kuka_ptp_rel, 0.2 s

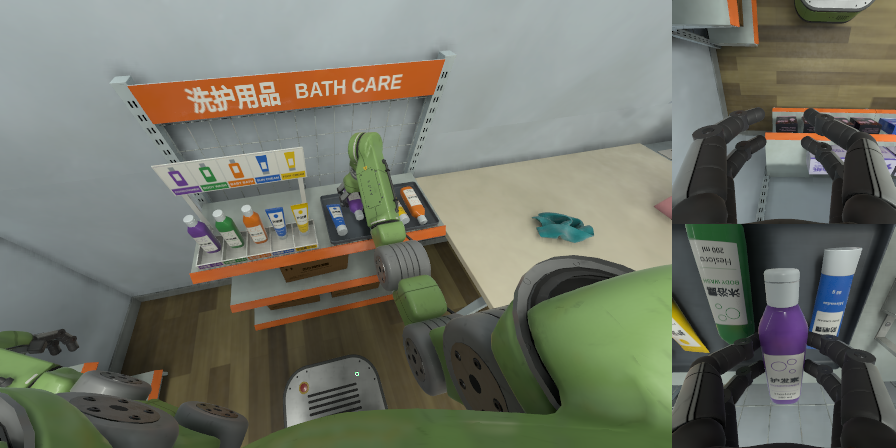R joints 0 12 58 44 135 127 44, 634 -196 76, 21 0 -98, -1 100 0, 42, tips 18 -29 146, 18 29 146, -18 29 146, -18 -29 146. L joints 63 -7 82 38 60 -147 -4, 286 596 76, 0 0 -100, -100 0 0, 42, tips 19 29 146, 18 -29 147, -18 -29 146, -18 29 147. Torso joints 699. Base. Camera 106 -14 674, 58 -13 -80, -21 -98 0

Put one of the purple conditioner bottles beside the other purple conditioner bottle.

R: PTP_REL {A1 -1.21, A2 -4.68, A3 5.04, A4 3.21, A5 -1.26, A6 2.04, A7 -4.14}
R: GRIP(26.9)
L: PTP_REL {A1 0.10, A2 -0.04, A3 0.03, A4 0.02, A5 0.06, A6 -0.02, A7 -0.07}
